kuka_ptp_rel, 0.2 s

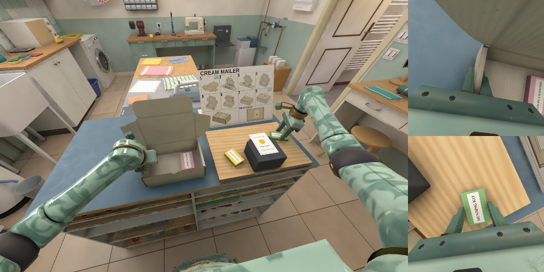R joints 52 40 -13 55 89 -122 -39, 543 -488 39, 7 16 -99, 93 -35 1, 52. L joints 43 30 -53 109 57 -108 89, 516 152 29, 50 1 -86, 0 -100 -1, 9. Torso joints 346. Base. Head -12 46. Camera 142 -16 524, 68 -14 -72, -20 -98 0

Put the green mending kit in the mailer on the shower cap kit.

R: PTP_REL {A1 0.19, A2 -0.04, A3 -0.07, A4 -0.19, A5 0.17, A6 -0.34, A7 0.17}
R: GRIP(48.7)
L: GRIP(8.1)
